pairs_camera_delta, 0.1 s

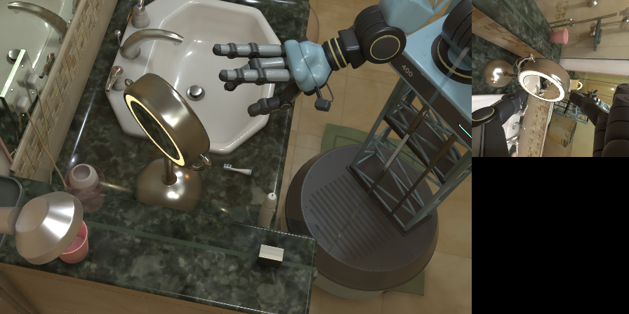R 19 -122 1153, -88 37 29, -43 -37 -82, 83, tips 0 -59 176, 30 121 160, 0 47 178, -30 121 160. Camera 1419, 8 -47 -88

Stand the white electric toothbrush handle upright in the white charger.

position x=-10 y=-2 z=+15 rotation rx=+14.4 ry=-7.7 rz=-6.9 grip=-10 thumb thumb_x=+0 thumb_y=+9 thumb_z=+0 index index_x=+0 index_y=+4 index_z=-3 middle middle_x=+0 middle_y=-2 middle_z=-1 ring ring_x=+0 ring_y=+3 ring_z=-3
